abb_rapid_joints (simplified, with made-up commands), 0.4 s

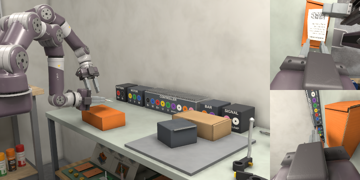R joints -39 44 48 94 38 -85 94, 496 -10 133, 98 2 -17, -17 0 -98, 0. L joints 3 41 18 83 -140 -47 57, 516 112 152, 0 -47 -88, -100 0 -1, 36. Torso joints 808. Base. Camera -153 -1247 464, 55 81 -21, 82 -57 -3
T_ROB_R: MoveAbsJ [-39.0,44.3,47.8,93.5,37.5,-84.6,93.9], v10, fine, tool0;
T_ROB_R: g_MoveTo 0.1;
T_ROB_L: MoveAbsJ [3.4,41.4,17.7,82.7,-140.3,-47.1,56.6], v10, fine, tool0;
T_ROB_L: g_MoveTo 35.7;
Set_torso [808.4];
Set_base [0.0,0.0,0.0];

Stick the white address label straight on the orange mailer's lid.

T_ROB_R: MoveAbsJ [-37.9,52.8,45.1,91.2,37.4,-89.6,96.4], v100, fine, tool0;
T_ROB_R: g_MoveTo 0.0;
T_ROB_L: MoveAbsJ [0.3,42.4,18.2,82.4,-138.5,-45.0,57.5], v80, fine, tool0;
Set_torso [804.7];
